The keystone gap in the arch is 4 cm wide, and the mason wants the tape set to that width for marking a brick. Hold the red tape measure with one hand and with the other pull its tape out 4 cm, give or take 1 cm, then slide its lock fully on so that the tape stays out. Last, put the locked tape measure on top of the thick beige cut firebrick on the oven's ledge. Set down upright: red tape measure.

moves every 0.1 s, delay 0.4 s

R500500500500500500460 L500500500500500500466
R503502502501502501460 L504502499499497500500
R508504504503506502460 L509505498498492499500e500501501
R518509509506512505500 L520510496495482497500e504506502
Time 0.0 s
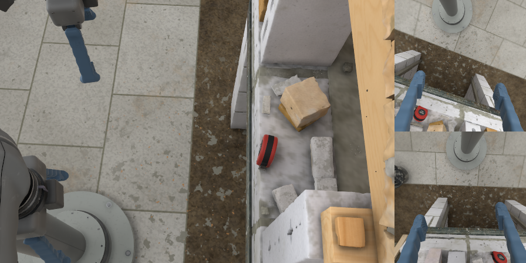C567 R446663282500600500485500599124e441628204 L451658360500600500485500599124e416627428

R528513514510519508460 L532516493493471496500
R537517519514526511460 L542521490490461495500
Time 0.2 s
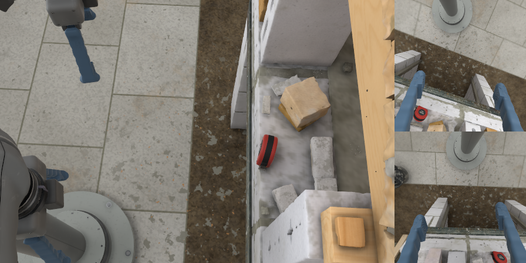C567 R446663282500600500485500599124e441628204 L451658360500600500485500599124e416627428

R542520522516530512460 L550525489488455494500
R545522523517532513460 L552526488487452494500
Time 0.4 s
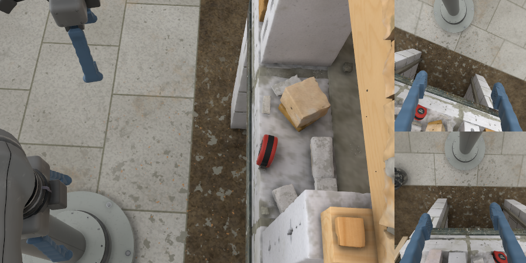C567 R447664282499600502488498599092e441629204 L453658360500600499480501598105e417628428

R546522524517532513460 L553526488485451495500e523536504
R548522524517533513472 L554527488483451497500
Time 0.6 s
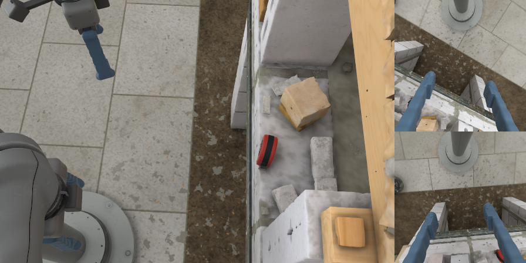C567 R452666285495600508499492600084e444632204 L458661359503600495465505594090e417629428

R548522524517533513500 L555527488482452498500
R548522524517533513500 L555527488480452499500
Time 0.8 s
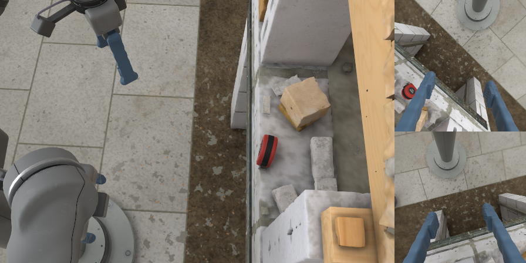C567 R458669288490598518516484597073e447639203 L466665357508599491443512581090e421633429

R548522524517533512500 L554526487479452500500
R549522524518533512500 L554527487478453501500
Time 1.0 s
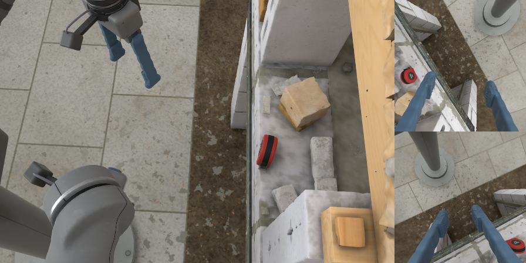C567 R466673292487595529534477591037e451646202 L474669355513598486424519562090e424638429

R549522524518533512500 L554527488477453502500
R549521523518533513500 L555527488475454503500
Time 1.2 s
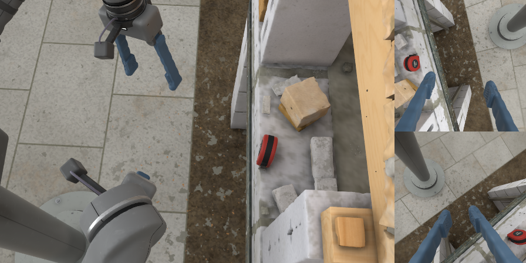C567 R473676296486591539552473581033e453654202 L483673353518596481411525538090e428644429

R549521523518533513500e503551503 L555526488474455505500
R550521524517534513500e502550505 L555526488472456506500
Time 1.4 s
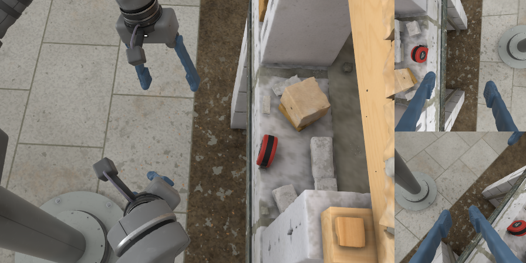C567 R481680299488586550567470568033e455662202 L491678351524594476404527511090e431649429

R550521524517534512500 L555526488471457507500
R550521523517534512500 L554527488470458508500
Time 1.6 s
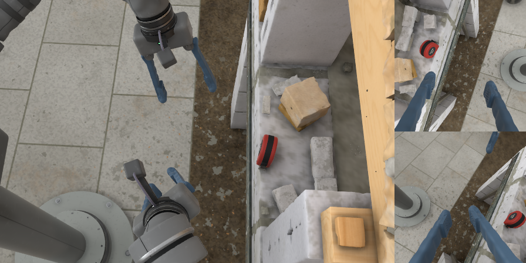C567 R487682302491582557577470556033e456669202 L498681350528592472404526490090e434655429

R550520523518533512500 L553528488469459509500
R549520522518532512500 L549530489469461509500
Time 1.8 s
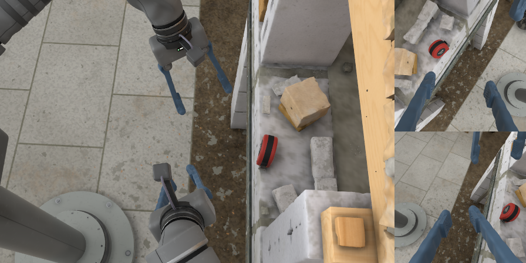C567 R497687307497574568590473533033e457677202 L508686347534588466412518457090e436660429

R548519521517532512500 L545532490470463509500
R541517518515528510500 L537530492473469508500
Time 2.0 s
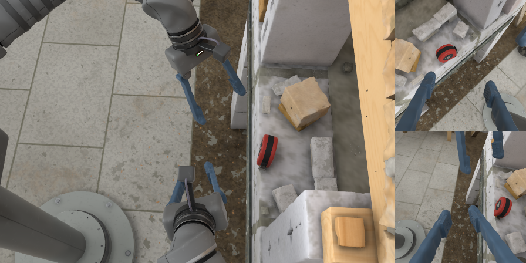C567 R503689309503569572595476519033e457684203 L515689346538585463420509440090e439666427

R531512514511522507500 L528525494479476507500
R520508509508514504500 L518516497486485504500
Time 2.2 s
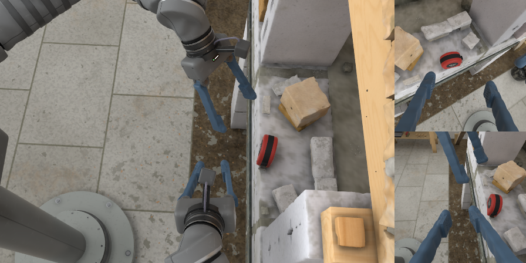C567 R513693314515561578599484494033e457691205 L525695343544579457440490420090e441673426

L509508498492492502500
hold
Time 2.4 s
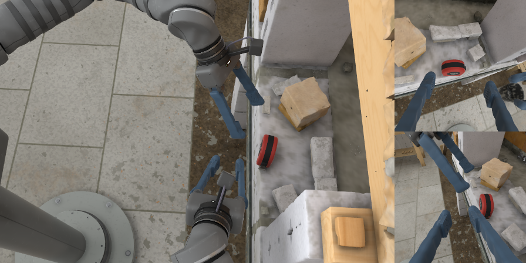C567 R518696316521557580598490481033e457697207 L531698342547576455454478414090e443679424

hold
hold
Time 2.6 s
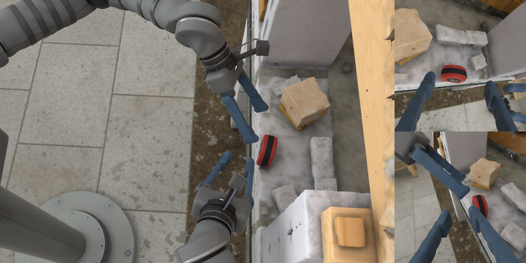C567 R525699319531552580594498465033e457701209 L537704341551571452471462412090e443685423

L500501500500500500494
R501500500 L501505498
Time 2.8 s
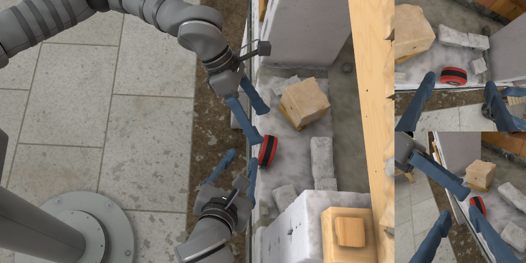C567 R527699320533550580592500462033e457703210 L538705341552570452474459413090e443687423

L503511497
L507520494
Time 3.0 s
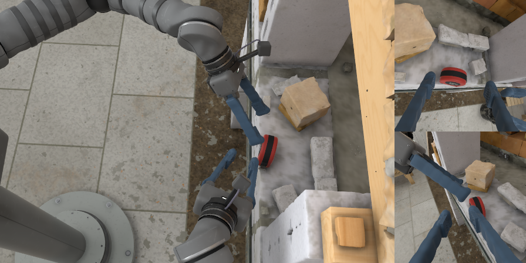C567 R527699320534550580592500461033e457704210 L538705341553570451475458413090e443688423

L510527491
L512533489
L513534488
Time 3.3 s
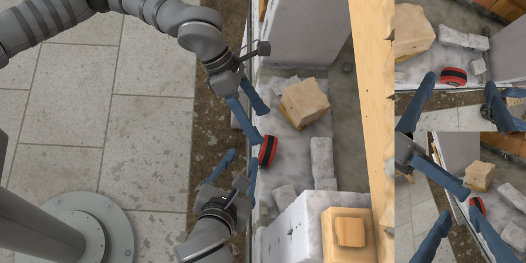C567 R527699320534550580592500461033e457704210 L538705341553569451475458413090e443688423

L513530488
L512525489500499499500
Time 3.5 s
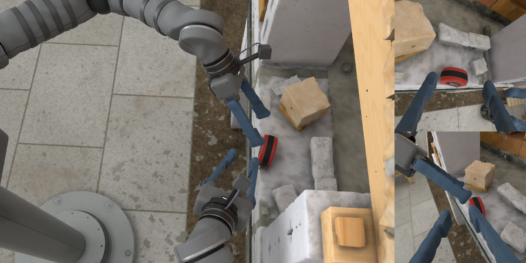C567 R527699320534550580592500461033e457704211 L539707340553570451475458413084e444689422

L509518491
L506513494
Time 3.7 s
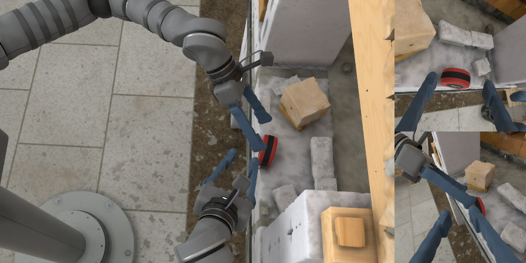C567 R527699320534550580592500461033e457704211 L541713338553570451475458413084e445692420

L504507497
hold
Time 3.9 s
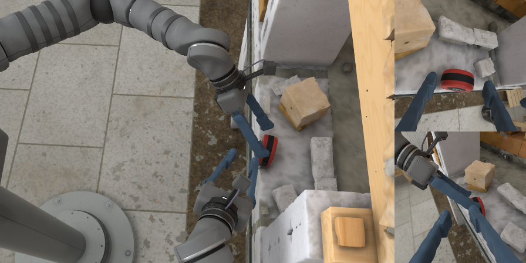C567 R527699320534550580592500461033e457704211 L543718336552570451475457413084e446694418

hold
L500500500500500500460
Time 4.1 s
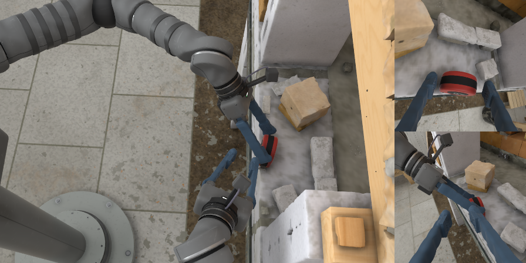C567 R527699320534550580592500461033e457704211 L545721335553569451475458413084e447696417

L500500500500500500460
L500500500500500500460
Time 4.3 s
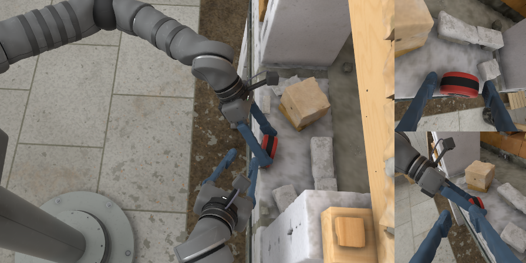C567 R527699320534550580592500461033e457704211 L545723334553569452476458413084e447697416

L500500500500500500460
L500500500500500500490
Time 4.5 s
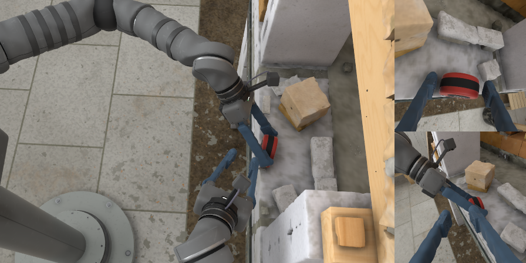C567 R527699320534550580592500461033e457704211 L546723334554569452476458413084e447697416

L500500500500500500490
L500500500501500500490
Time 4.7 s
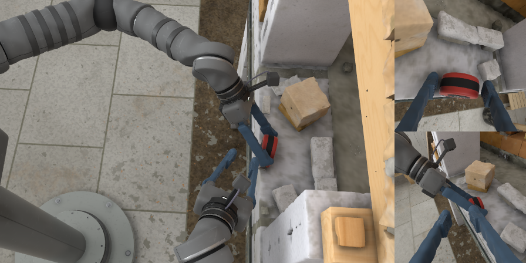C567 R527699320534550580592500461033e457704211 L546723334554569452476458413071e447697416

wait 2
L500500500500500500500
hold
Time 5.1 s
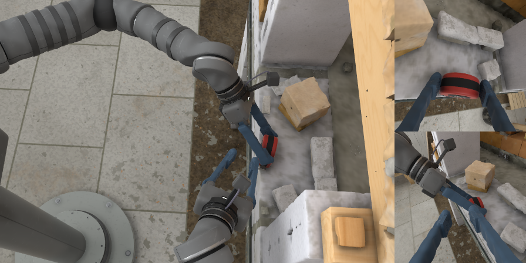C567 R527699320534550580592500461033e457704211 L546723334553569451476458413069e447697416

hold
hold
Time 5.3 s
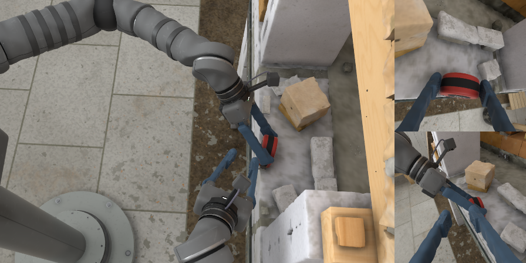C567 R527699320534550580592500461033e457704211 L546723334554569452476458413069e447697416

hold
R500501502500500500497 L499494500
R501502503 L499488501500501500500
R502504506 L498476503
R503505508 L497465505500502500500
R504507510 L493456509500504500500
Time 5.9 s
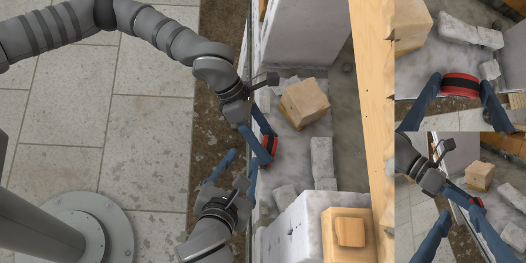C567 R527699320534550580592500461033e457704211 L546723334553569452476458413069e447697416

R505507512 L490452514500506500500
R505508512499501501500 L486453520500507500500
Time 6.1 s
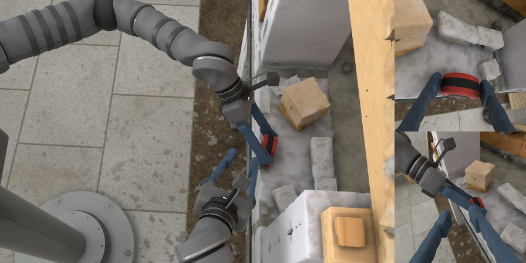C567 R527700320534550580592500461032e457704211 L546722334553569452476458413069e447696416

R505508512 L484458523500508500500
R504508512 L485466521500507500500
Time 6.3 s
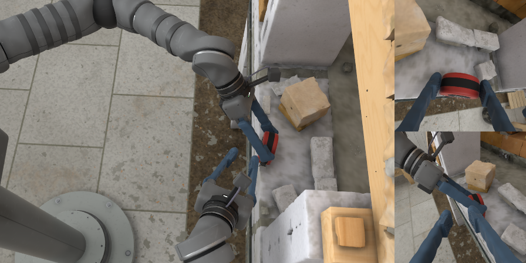C567 R527700321534550580592500461030e457704212 L545719334553569451475458413069e447694416

R504507511 L488475516500506500500
R503506509 L493486510
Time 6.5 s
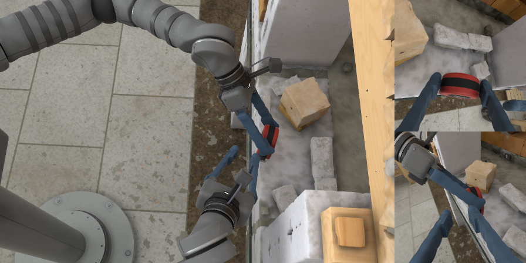C567 R528701323534550580592500461030e457704213 L544710336552569450472458413069e447690417

R503504506 L496493505
hold
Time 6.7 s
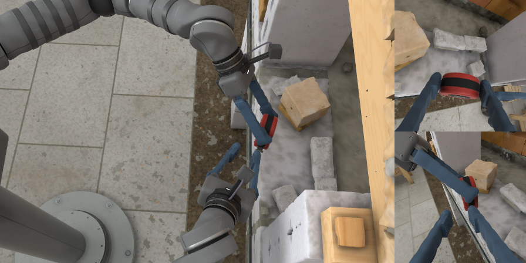C567 R529703325534550579592500461030e458704215 L542703340550569448469458415069e446687420

R501501502
hold
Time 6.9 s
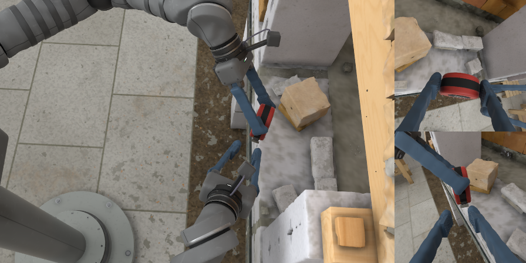C567 R530704326534551579592500460030e459705217 L540699342548569447466458416069e444684422

hold
hold
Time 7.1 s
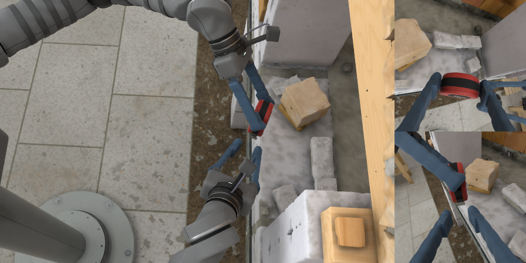C567 R530705328534551579592500460030e459705218 L539697344547570446465458416069e444684423

hold
R502502503
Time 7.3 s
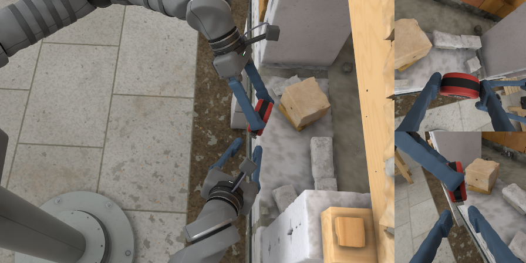C567 R531705328534551579592500460030e459705218 L538697344547570445465458416069e444684423

R504504508501500499500
R506506513
